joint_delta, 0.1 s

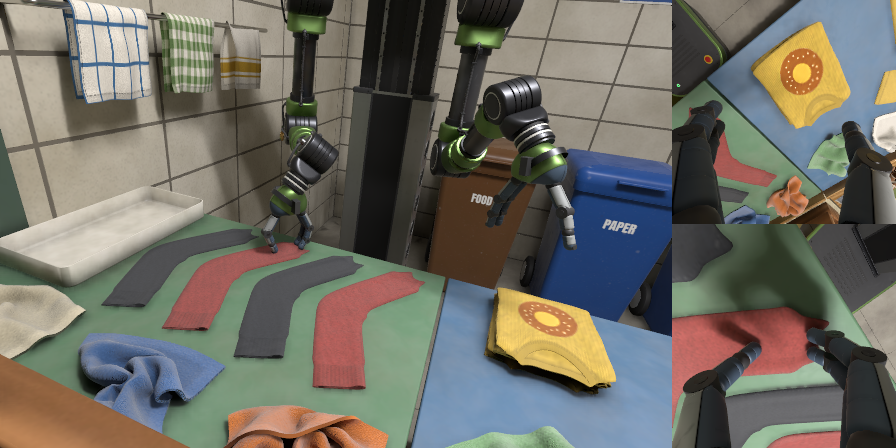R joints -33 -15 114 -37 -83 -112, 374 -111 818, 0 0 -100, -81 59 0, 50, tips 0 -34 146, 12 33 147, -12 33 147. L joints 19 -9 139 -23 -84 -156, 401 389 1001, 11 13 -99, 63 75 17, 126, tips 0 75 145, 12 -74 147, -12 -74 147. Torso joints 656. Base. Camera 1111 264 1273, -86 -29 -43, -36 93 8

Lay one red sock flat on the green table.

R500500498500501501495t500505500i500496500m500496500 B500500500
